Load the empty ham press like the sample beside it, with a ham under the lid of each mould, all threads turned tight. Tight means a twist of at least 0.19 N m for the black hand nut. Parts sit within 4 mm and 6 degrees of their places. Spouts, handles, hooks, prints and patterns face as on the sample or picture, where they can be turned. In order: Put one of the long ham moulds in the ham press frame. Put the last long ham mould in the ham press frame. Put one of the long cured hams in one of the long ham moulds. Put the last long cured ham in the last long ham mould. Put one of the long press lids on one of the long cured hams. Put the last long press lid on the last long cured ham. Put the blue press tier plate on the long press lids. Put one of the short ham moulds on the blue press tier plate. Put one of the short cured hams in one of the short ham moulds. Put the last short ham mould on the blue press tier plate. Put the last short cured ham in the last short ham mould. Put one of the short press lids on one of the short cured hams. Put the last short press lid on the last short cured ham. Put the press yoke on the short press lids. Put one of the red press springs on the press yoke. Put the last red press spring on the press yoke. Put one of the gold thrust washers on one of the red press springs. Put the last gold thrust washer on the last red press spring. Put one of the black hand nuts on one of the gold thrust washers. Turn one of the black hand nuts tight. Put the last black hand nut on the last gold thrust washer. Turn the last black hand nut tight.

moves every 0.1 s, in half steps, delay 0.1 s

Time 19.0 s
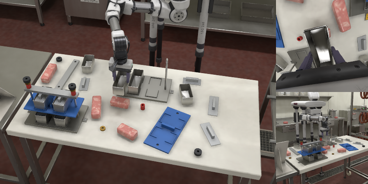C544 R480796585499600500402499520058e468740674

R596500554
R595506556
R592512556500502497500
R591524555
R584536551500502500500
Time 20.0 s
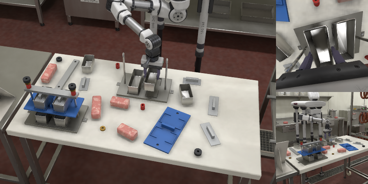C544 R517811607499600500402499521058e467740680

R500510500
R500506500
R500504500
hold
hold
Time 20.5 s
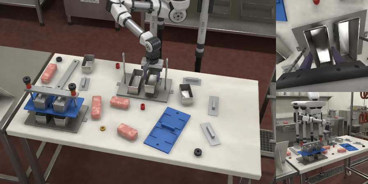C544 R517814607499600500402499521058e466742680

R499498502
hold
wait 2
R506504499
R510510497
R512514497
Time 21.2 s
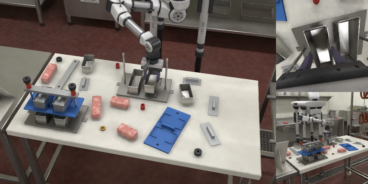C544 R517815607499600500402499521058e466742680

R514516498500500497500
R508512499
R503508500
R500508500
R500512500
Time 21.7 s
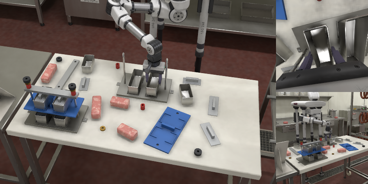C544 R519818606501600500402501521058e466744678

R500510500
R500506500
hold
hold
R500502500500500500511
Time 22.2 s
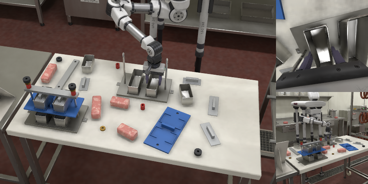C544 R519821606500600500402500521058e466745677

hold
hold
hold
R500500500
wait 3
R500486500
